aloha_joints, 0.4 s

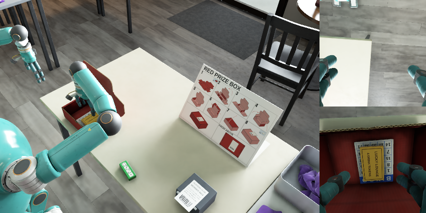R joints 131 45 -70 97 104 -98 -7, 477 -3 906, 1 1 -100, 0 100 1, 76, tips 0 -46 145, 12 47 146, -12 47 146. L joints 124 105 -64 119 116 -105 -42, 402 341 957, 0 1 -100, 0 100 1, 116, tips 0 67 145, 12 -66 147, -12 -66 147. Torso joints 308. Base. Camera 37 -922 1913, 50 49 -72, 71 -70 2
[2.173, 1.836, -1.119, 2.080, 2.023, -1.831, -0.740, 0.92, 0.000, 0.067, 0.145, 0.012, -0.066, 0.147, -0.012, -0.066, 0.147, 2.286, 0.783, -1.225, 1.691, 1.813, -1.708, -0.121, 0.60, 0.000, -0.046, 0.145, 0.012, 0.047, 0.146, -0.012, 0.047, 0.146, 0.308, 0.000, 0.000, 0.000]

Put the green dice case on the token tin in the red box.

[2.173, 1.836, -1.119, 2.080, 2.023, -1.831, -0.738, 0.92, 0.000, 0.067, 0.145, 0.012, -0.066, 0.146, -0.012, -0.067, 0.146, 2.320, 0.971, -1.222, 1.824, 1.897, -1.725, 0.209, 0.59, 0.000, -0.047, 0.146, 0.012, 0.046, 0.146, -0.012, 0.046, 0.146, 0.308, 0.000, 0.000, 0.000]
